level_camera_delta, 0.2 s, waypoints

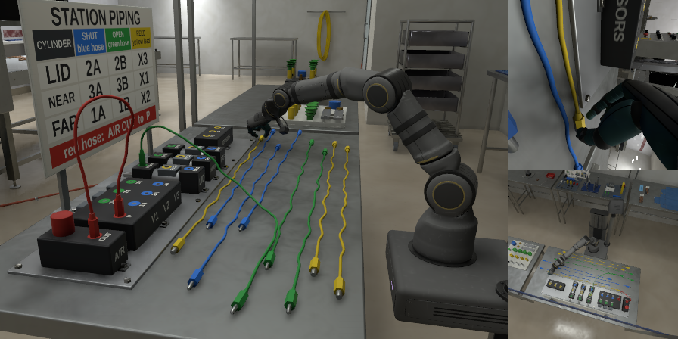R 21 343 1391, 18 72 68, -98 5 20, 8, tips 13 24 104, 13 54 105, 6 36 62. Base. Camera 357, 0 31 95, 100 0 0

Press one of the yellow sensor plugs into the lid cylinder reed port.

R500513502500500500501t500499500i500501500m500500500 B500500500
